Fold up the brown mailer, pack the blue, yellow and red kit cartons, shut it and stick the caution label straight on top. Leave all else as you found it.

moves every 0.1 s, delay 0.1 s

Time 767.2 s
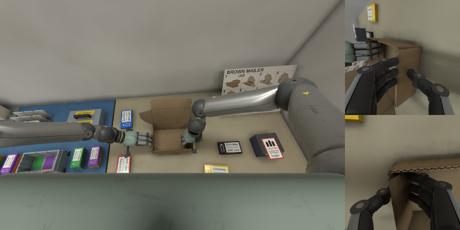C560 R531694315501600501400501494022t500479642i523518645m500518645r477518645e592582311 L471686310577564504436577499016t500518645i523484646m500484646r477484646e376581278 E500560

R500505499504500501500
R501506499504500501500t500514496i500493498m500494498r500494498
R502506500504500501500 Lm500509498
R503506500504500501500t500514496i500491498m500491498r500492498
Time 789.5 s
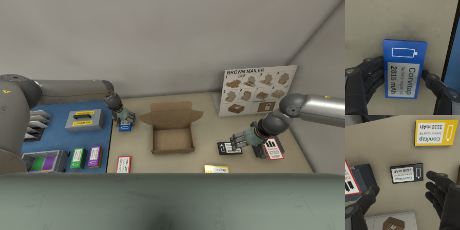C561 R592667301500600500400500500091t500445645i523554646m500554647r477554646e644556266 L429699349501600500400501500069t500546645i523459647m500459647r477459647e400575304 E500560

Lt500499500i500499500m500498500r500498500
Lt500490499m500499499r500499499
Lt500488499i500506499m500506499r500505499
hold
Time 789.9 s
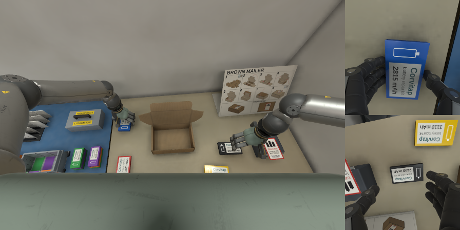C561 R592667301500600500400500500091t500445645i523554646m500554647r477554646e644556266 L429700349501600500400501500071t500548645i523459647m500459647r477459647e400575304 E500560

Li500508499m500507500r500507500
hold
L500497499
L500495500500500501500t500491500r500505500
L500490500
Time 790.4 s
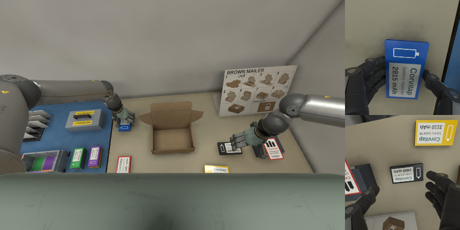C561 R592667301500600500400500500091t500445645i523554646m500554647r477554646e644556266 L429699349500600500400500500067t500546645i523461647m500461647r477462647e400574304 E500560

L500484500e499489504
L499475499
L499465499
L499462499
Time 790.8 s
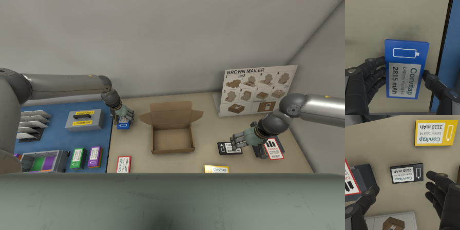C561 R592667301500600500400500500091t500445645i523554646m500554647r477554646e644556266 L429690349500600500400500500067t500546645i523461647m500461647r477462647e397569304 E500560

L499464499
L500475499499500500500
hold
hold
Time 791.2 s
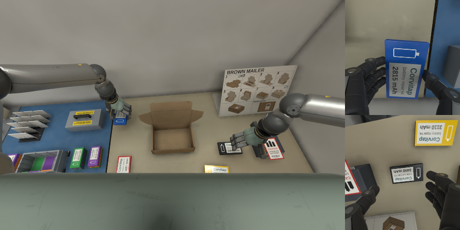C561 R592666301500600500400500500091t500445645i523554646m500554647r477554646e644556266 L429678349500600500400500500067t500546645i523461647m500461647r477462647e393561302 E500560

hold
hold
hold
L490496492501492500500
L483494487501485500500
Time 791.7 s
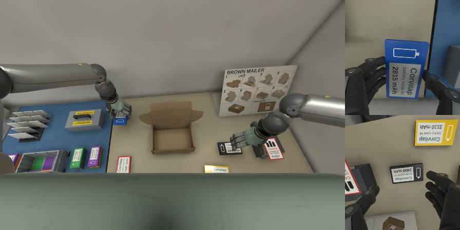C561 R592666301500600500400500500091t500445645i523554646m500554647r477554646e644556266 L429678349500600500400500500067t500546645i523461647m500461647r477462647e393561302 E500560

L486496490500488499500
hold
hold
hold
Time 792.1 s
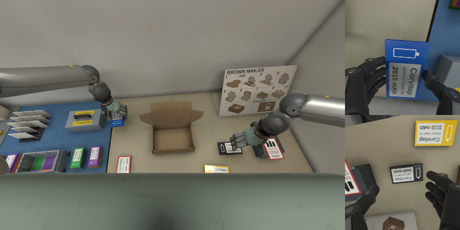C561 R592666301500600500400500500091t500445645i523554646m500554647r477554646e644556266 L425677346500600500401500485067t500546645i523461647m500461647r477462647e388561298 E500560

hold
hold
B496499497
B483497489
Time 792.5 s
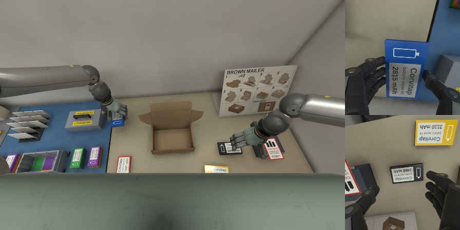C561 R592667301500600500400500500091t500445645i523554646m500554647r477554646e644556266 L424677346500600500401500485067t500546645i523461647m500461647r477462647e388561298 E500560

B468494480
B460492475
B464493477
B475495485
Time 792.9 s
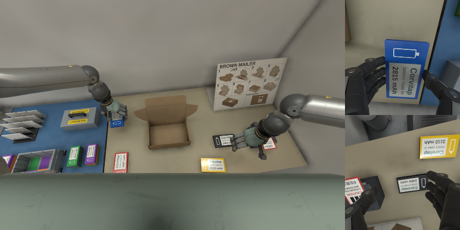C561 R592666299500600499400500500091t500445645i523554646m500554647r477554646e645556263 L425677344501600500401501485067t500546645i523461647m500461647r477462647e388560296 E500560

hold
L496506509499500500500
hold
hold
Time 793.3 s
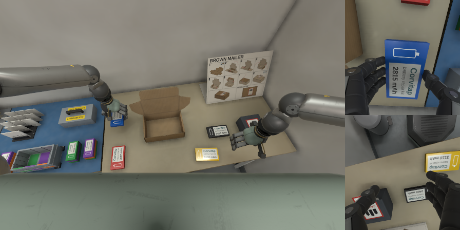C560 R592667303500600500400500500091t500445645i523554646m500554647r477554646e643556269 L424676347500600501401500485067t500546645i523461647m500461647r477462647e387561301 E500560

hold
hold
hold
L499500500
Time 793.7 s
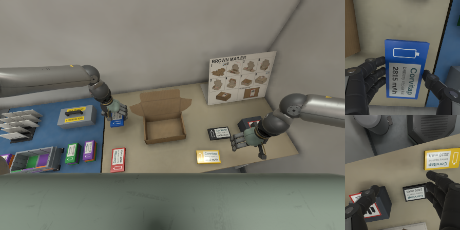C561 R592666301500600500400500500091t500445645i523554646m500554647r477554646e644556265 L425676345500600500401500485067t500546645i523461647m500461647r477462647e388561298 E500560

hold
hold
L490489476
L485479451
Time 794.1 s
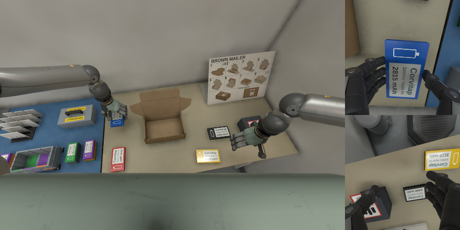C561 R592667301500600499400500500091t500445645i523554646m500554647r477554646e644556265 L424676344500600500401500485067t500546645i523461647m500461647r477462647e385560295 E500560

L496482443
L516490450e487497485
L538496466e506500508
L554499482e524506527
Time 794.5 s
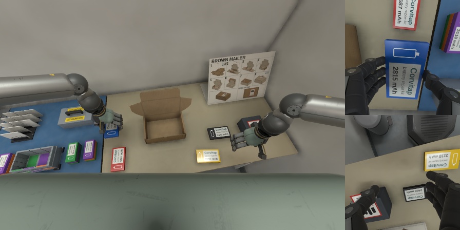C560 R592666301500600500400500500091t500445645i523554646m500554647r477554646e645556267 L425670325500600501401500485067t500546645i523461646m500462647r477462647e377558287 E500560

L564500490e535510536
L565500493e540510537
L563499496e546509536
L562499500500500499500e550510533
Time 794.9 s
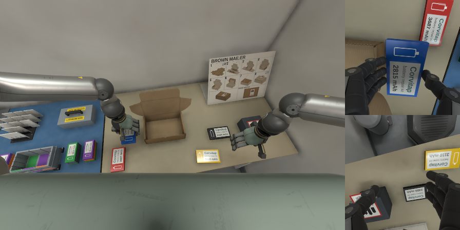C561 R592667301500600499400500500091t500445645i523554646m500554647r477554646e644556266 L450670319500600500401500485067t500546645i523462646m500462647r477462647e390561300 E500560

L561499507e552509529
L557500514e555507525
L552503527
L545506537
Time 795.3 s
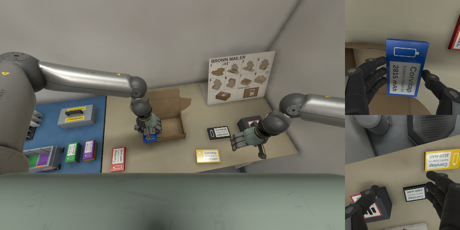C561 R592666301500600500400500500091t500445645i523554646m500554647r477554646e644556266 L476671323500600500401500485067t500546645i523462646m500462647r477462647e413565314 E500560

L529512531
L513519517
L503532506500500499500
L499541500
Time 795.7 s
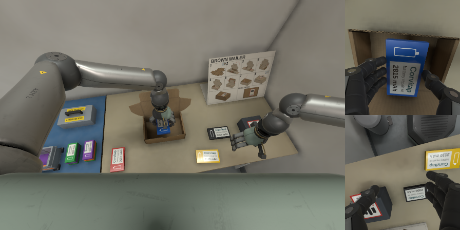C561 R592667301500600500400500500091t500445645i523554646m500554647r477554646e643556266 L490677335500600500401500485067t500546645i523462646m500462647r477462647e428569317 E500560

L498541498e513523495
L499533499
L500523499
L499516499
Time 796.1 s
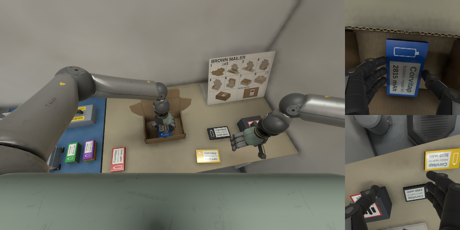C561 R592667301500600500400500500091t500445645i523554646m500554647r477554646e644556266 L491694336500600499401500485067t500546645i523462646m500462647r477462647e434579315 E500560

L498507499
hold
hold
hold
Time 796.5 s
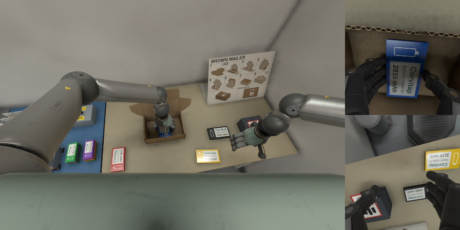C561 R592667301500600500400500500091t500445645i523554646m500554647r477554646e643556266 L491698336501600500401501485067t500546645i523462646m500462647r477462647e435582314 E500560

R487504498500485500500 Lt500493500i500503500m500504499r500504499
R474509496500470500500 Lt500498500i500501500m500501500r500501500
R468510496500465500500 Lt500501500i500499500m500499500r500499500
R468510497501465500500 L499497499
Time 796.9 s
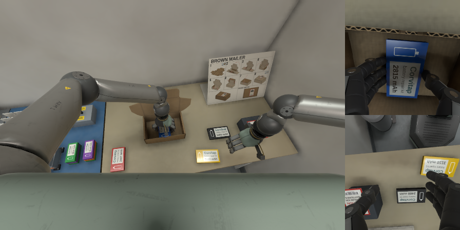C561 R586669301500600499403500478091t500445645i523554646m500554647r477554646e641558271 L490698336501600500401501485068t500547645i523461647m500461647r477461647e435582314 E500560

R469511496501464500500e481507531 L499486499t500501500i500499500m500499500r500499500
R470510496500464500500 L501473498t500501500i500499500m500499500r500499500
R470510497500465500500 L503457496501500501500t500503500i500497500m500497500r500497500
R470510496500465500500 L500448493t500506500i500492500m500491500r500491500e491470508
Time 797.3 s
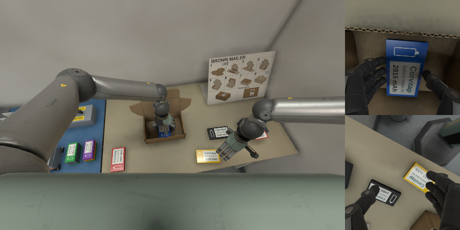C561 R573674299500600500429500430091t500445645i523554646m500554647r477554646e633561284 L491692336501600500401501485071t500548645i523460647m500460647r477460647e433578315 E500560

R470510496501465500500 L488455486t500509500i500488500m500488500r500488500
R471509497501467501500 L471471477t500508500i500489500m500489500r500489500
R470510496500466500500e473509524 L456481470499501500500t500505500
R472509496500469500500e471506523 L449488466t500501500
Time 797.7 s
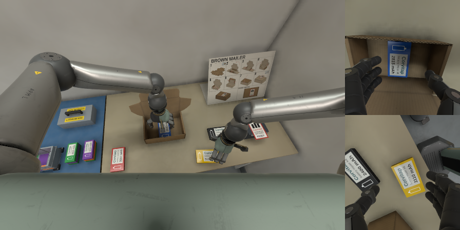C561 R560679298500600500474500403091t500445645i523554646m500554647r477554646e622566295 L485674330499600501401500485088t500555645i523450647m500449647r477449647e422567316 E500560

R481505498500480500500 L445493464500501500500t500499500
R493501499500492500500 L446497464i500499500
L447499462500501501500e450494470
L447501462499502501500e452494465
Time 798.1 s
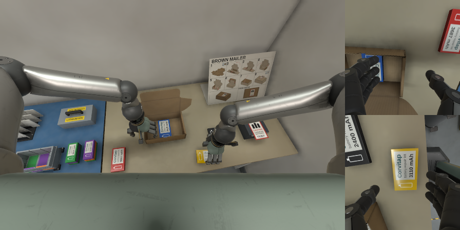C561 R553682298500600500506500400091t500445645i523554646m500554647r477554646e615568302 L464670315500600501401500487091t500556645i523447647m500447647r477447647e400564306 E500560

L448505464e453497459
L449511466500501500500e456499454
L450521467500501500500
L456527471500501501500
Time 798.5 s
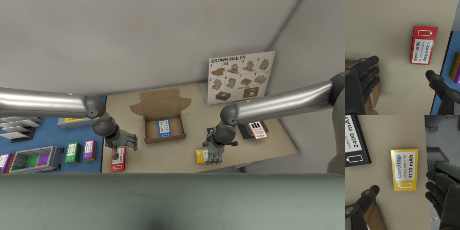C561 R553681298500600500506500400091t500445645i523554646m500554647r477554646e614568302 L440673299500600500401500489091t500555645i523446647m500447647r477447647e378562288 E500560

L473519481500501501500
L492505494
hold
L502499500
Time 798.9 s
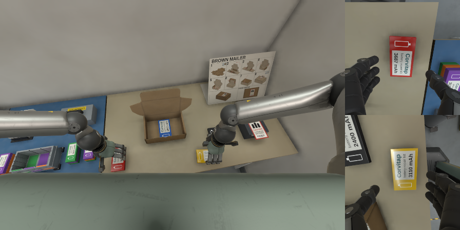C560 R553681298500600500505500400091t500445645i523554646m500554647r477554646e615568303 L428681291499600500400499490091t500556645i523446647m500447647r477447647e371564276 E500560

hold
hold
R500499497 L501499498
R501499496 L502500498
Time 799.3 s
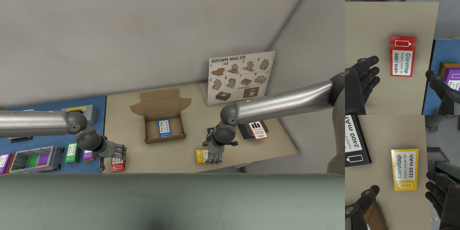C561 R553681298500600500505500400091t500445645i523554646m500554647r477554646e614568302 L428680291499600500400499490091t500556645i523446647m500447647r477447647e370564275 E500560

hold
hold
hold
R501502499
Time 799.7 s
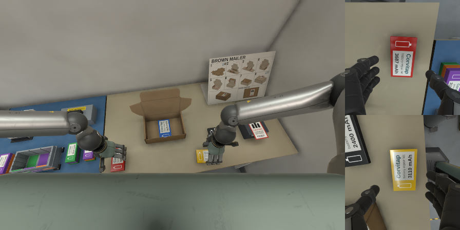C561 R553681297500600500505500400091t500445645i523554646m500554647r477554646e615568302 L429681291499600500400499490091t500556645i523446647m500447647r477447647e370564276 E500560

R503513497501502500500
R505524496501504500500
R504528496500503501500
R502526498
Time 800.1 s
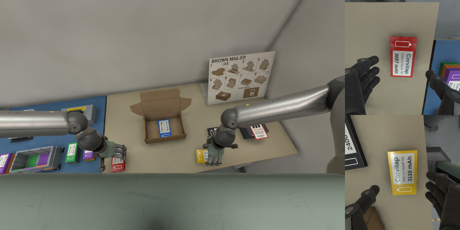C561 R555689297500600500502500400091t500445645i523554646m500554647r477554646e615573300 L429681291499600500400499490091t500556645i523446647m500447647r477447647e371564276 E500560

R501524499500501500500
R500520499
R500511499
hold
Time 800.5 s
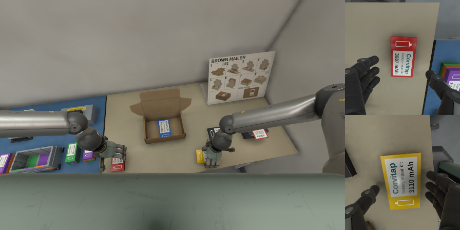C561 R555699296500600500501500400091t500445645i523554646m500554647r477554646e613579299 L429681291499600500400499490091t500556645i523446647m500447647r477447647e371564276 E500560

hold
hold
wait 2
R500500500
hold
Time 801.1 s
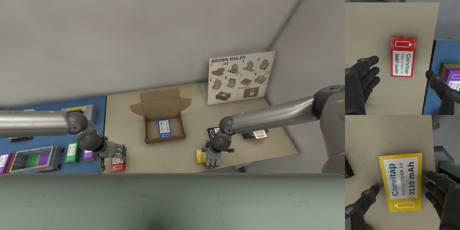C561 R555699296500600500501500400091t500445645i523554646m500554647r477554646e613579299 L429681291499600500400499490091t500556645i523446647m500447647r477447647e371564276 E500560

hold
hold
R501501499t500505500i500496500m500497500r500496500
R501503499500500501500t500508500i500492500m500494500r500493500
R501503499t500511500i500489500m500490500r500490500
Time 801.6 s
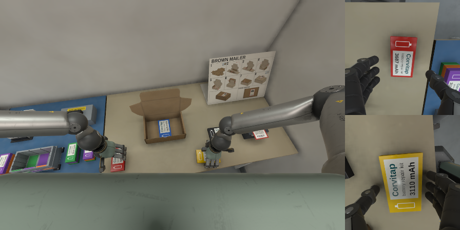C561 R555700297500600500501500400086t500448645i523551646m500551647r477551646e613579299 L429681291499600500400499490091t500556645i523446647m500447647r477447647e371564276 E500560

R501502499t500509500i500489500m500489500r500489500
Rt500507500i500489500m500488500r500488500
R500500499t500505500i500501500m500488500r500488500
Rt500495500i500500501m500501500r500500501
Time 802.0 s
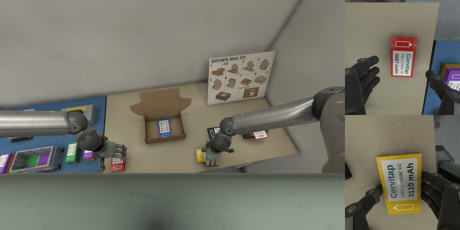C561 R555700297499600500501500400069t500454645i523541646m500541647r477541647e613579299 L429681291499600500400499490091t500556645i523446647m500447647r477447647e371564276 E500560

Rt500499500i500499500m500502500r500501500
Rt500504500i500496500m500501500r500500499
Rt500509499i500492499m500494499r500494499
R500499499
R500496499i500493500m500493500r500493500
R501490499t500508500i500493500m500494500r500493500
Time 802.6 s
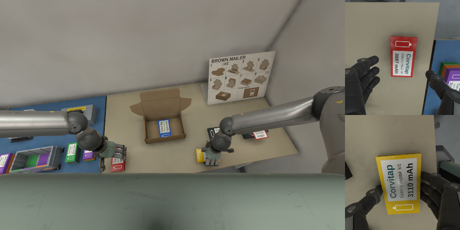C561 R555700297500600500501500400068t500454645i523540646m500540646r477540646e613579299 L429681291499600500400499490091t500556645i523446647m500447647r477447647e371564276 E500560

R501483499t500509500
R500471499
R501462499
R501461499
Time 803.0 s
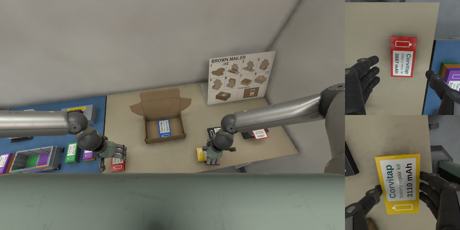C561 R555693296499600500501500400067t500454645i523538647m500538647r477538647e616575299 L429681291499600500400499490091t500556645i523446647m500447647r477447647e370564276 E500560

R501467499
R501480500500499499500
hold
R500499499500500500500
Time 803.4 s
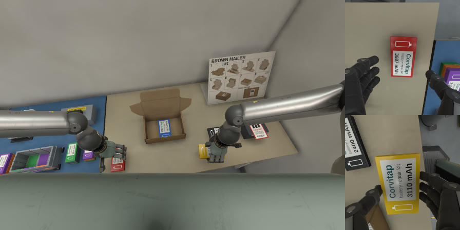C561 R555679297500600500501500400067t500454645i523538647m500538647r477538647e619568299 L429681291499600500400499490091t500556645i523446647m500447647r477447647e370564276 E500560

hold
R497498501500502500500
R481489512500514500500
R463481524500526500500
